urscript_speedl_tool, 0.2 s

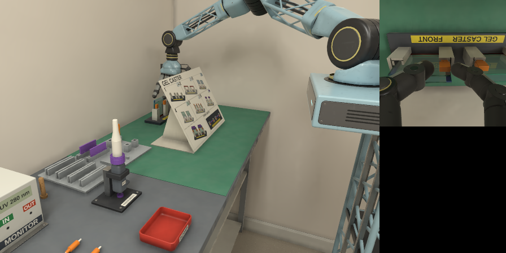R -88 354 1463, -1 100 -2, -43 -2 -90, 24, tips 0 -25 176, 30 124 158, 0 22 178, -30 120 161. Base. Camera 468, 1 34 94, 100 -3 0

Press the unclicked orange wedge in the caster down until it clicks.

speedl(in_tool([-0.017, -0.051, -0.009, 0.10, -0.22, -0.01]), a=5)
rq_move(217)
set_thumb([0.000, 0.000, 0.000])
set_index([0.000, 0.000, 0.000])
set_middle([0.000, 0.000, 0.000])
set_ring([0.000, 0.006, -0.003])
set_base([0.000, 0.000, 0.00])
